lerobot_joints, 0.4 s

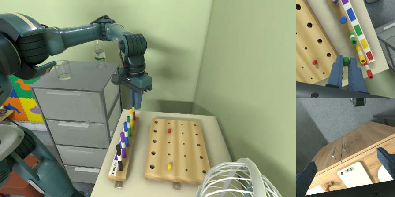R joints -7 118 34 124 128 -93 46, 306 -295 312, 0 0 -100, 0 100 0, 110. L joints 92 82 -90 126 -89 91 -69, 346 338 138, 1 0 -100, -92 40 -1, 11. Torso joints 395. Base. Camera 568 -106 483, -31 78 -54, 93 38 2
{"right_j1.pos": -6.9, "right_j2.pos": 118.4, "right_j3.pos": 34.1, "right_j4.pos": 123.9, "right_j5.pos": 127.6, "right_j6.pos": -93.5, "right_j7.pos": 45.6, "right_grip.pos": 100, "left_j1.pos": 91.9, "left_j2.pos": 81.6, "left_j3.pos": -89.8, "left_j4.pos": 125.8, "left_j5.pos": -89.0, "left_j6.pos": 91.1, "left_j7.pos": -69.3, "left_grip.pos": 10, "t1.pos": 394.6, "forward.pos": 0.0, "left.pos": 0.0, "turn_left.pos": 0.0}

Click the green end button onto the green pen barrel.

{"right_j1.pos": -6.8, "right_j2.pos": 118.3, "right_j3.pos": 34.1, "right_j4.pos": 123.9, "right_j5.pos": 127.6, "right_j6.pos": -93.5, "right_j7.pos": 45.6, "right_grip.pos": 100, "left_j1.pos": 90.1, "left_j2.pos": 81.6, "left_j3.pos": -90.1, "left_j4.pos": 131.1, "left_j5.pos": -90.0, "left_j6.pos": 89.7, "left_j7.pos": -64.0, "left_grip.pos": 0, "t1.pos": 394.6, "forward.pos": 0.0, "left.pos": -0.2, "turn_left.pos": 0.0}
